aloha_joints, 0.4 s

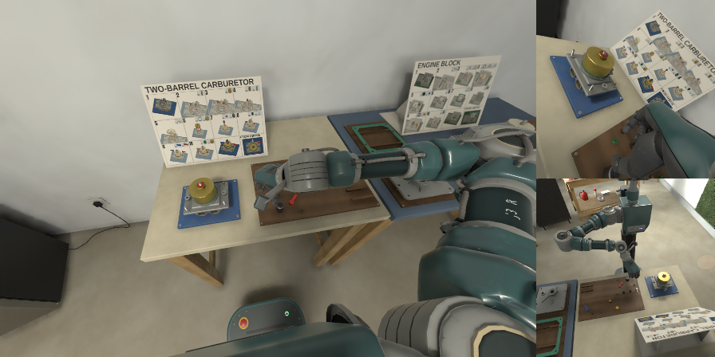R joints 88 57 -99 138 48 -63 62, 415 -63 89, 2 0 -100, 86 50 1, 24, tips 15 19 125, 15 73 126, 6 43 74, -10 41 66, -22 39 60. Torso joints 679. Base. Head -10 52. Camera 127 -17 545, 60 -11 -79, -17 -98 0
[1.541, 0.988, -1.732, 2.412, 0.838, -1.097, 1.078, 0.25, 0.015, 0.019, 0.125, 0.015, 0.073, 0.126, 0.006, 0.043, 0.074, -0.010, 0.041, 0.066, -0.022, 0.039, 0.060, 0.679, 0.000, 0.000, 0.000, -0.175, 0.908]

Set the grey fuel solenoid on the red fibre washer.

[1.480, 1.147, -1.770, 2.440, 0.782, -1.002, 0.985, 0.18, 0.015, 0.021, 0.124, 0.015, 0.070, 0.125, 0.006, 0.043, 0.075, -0.010, 0.041, 0.067, -0.021, 0.039, 0.060, 0.679, 0.000, 0.000, 0.000, -0.175, 0.908]
